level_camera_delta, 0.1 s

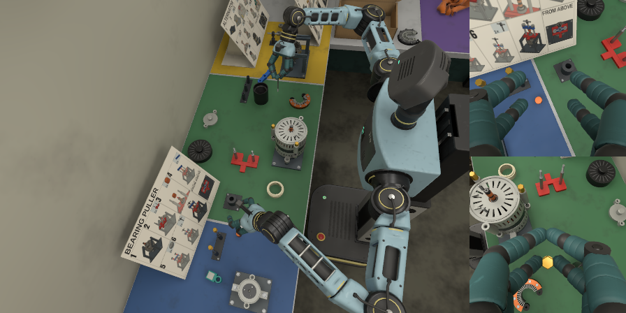R 60 917 851, -32 79 -52, -87 -2 50, 0, tips 19 -8 130, 19 5 130, -19 13 131, -19 -14 131. L -100 962 294, -53 74 41, 61 0 79, 47, tips 19 32 131, 19 -32 131, -19 -32 131, -19 32 131. Base. Camera 1198, -11 88 47, 99 12 0

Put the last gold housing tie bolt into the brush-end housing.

R536485444499475499500t500502499i500497498m500496499r500504499 L500500500t500500500i500500500m500500500r500500500 B500500500
